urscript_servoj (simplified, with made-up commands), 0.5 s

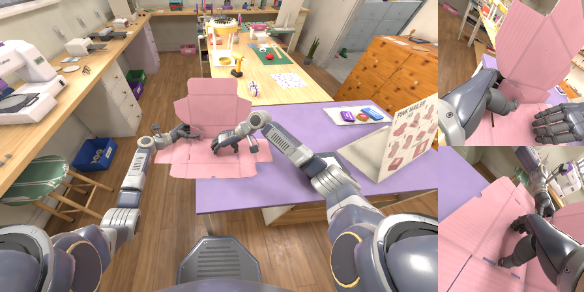R joints 31 56 -70 77 78 -71 -59, 519 -44 817, 14 1 -99, -1 100 1, 81, tips 15 -2 124, 21 95 125, 4 94 125, -12 94 122, -28 96 106. L joints 29 33 -32 59 96 -55 -4, 615 91 849, -2 -97 -24, -100 2 0, 26, tips 15 -30 123, 21 -72 125, 4 -71 124, -12 -68 122, -28 -70 109. Torso joints 520. Base. Head -2 51. Camera 106 -1 1375, 62 -2 -78, -3 -100 0
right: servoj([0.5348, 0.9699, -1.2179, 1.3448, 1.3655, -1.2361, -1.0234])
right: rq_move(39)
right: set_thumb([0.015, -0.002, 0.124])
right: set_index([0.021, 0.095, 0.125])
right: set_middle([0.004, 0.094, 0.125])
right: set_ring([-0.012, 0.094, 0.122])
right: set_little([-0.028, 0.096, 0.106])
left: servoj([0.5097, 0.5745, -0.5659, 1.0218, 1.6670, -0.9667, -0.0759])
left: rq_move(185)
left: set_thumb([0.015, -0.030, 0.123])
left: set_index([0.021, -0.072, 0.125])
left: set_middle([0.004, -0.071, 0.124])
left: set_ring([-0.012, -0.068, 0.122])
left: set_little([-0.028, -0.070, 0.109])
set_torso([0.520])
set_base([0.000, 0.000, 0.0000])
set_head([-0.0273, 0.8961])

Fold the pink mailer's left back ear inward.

right: servoj([0.5373, 0.9539, -1.2232, 1.3209, 1.3670, -1.2272, -1.0634])
right: rq_move(80)
right: set_thumb([0.011, 0.000, 0.125])
right: set_index([0.022, 0.090, 0.126])
right: set_ring([-0.012, 0.095, 0.122])
left: servoj([0.5074, 0.5750, -0.5668, 1.0216, 1.6661, -0.9652, -0.0730])
left: rq_move(242)
left: set_thumb([0.016, -0.035, 0.122])
left: set_index([0.021, -0.065, 0.124])
left: set_middle([0.004, -0.068, 0.124])
left: set_ring([-0.012, -0.066, 0.122])
left: set_little([-0.028, -0.068, 0.109])
